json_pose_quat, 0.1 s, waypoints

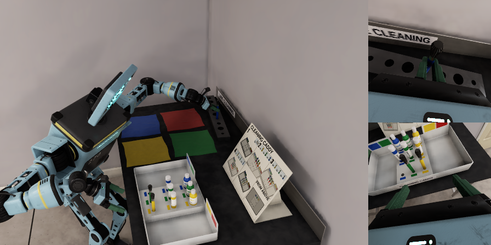R 468 -272 153, 61 48 -64, 62 -78 0, 110. L 477 728 103, 64 51 -57, 62 -79 -1, 13. Base. Camera 1242 -1085 1216, -42 74 -53, 88 48 -2
{"right": {"position": [0.468, -0.272, 0.153], "rotation": [0.139, -0.853, -0.299, -0.404], "gripper": 0.110}, "left": {"position": [0.477, 0.728, 0.103], "rotation": [0.155, -0.839, -0.286, -0.437], "gripper": 0.013}, "base": [0.000, 0.000, 0.000]}

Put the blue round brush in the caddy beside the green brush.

{"right": {"position": [0.467, -0.272, 0.154], "rotation": [0.139, -0.856, -0.296, -0.401]}, "left": {"position": [0.468, 0.724, 0.143], "rotation": [0.155, -0.838, -0.287, -0.437], "gripper": 0.008}}
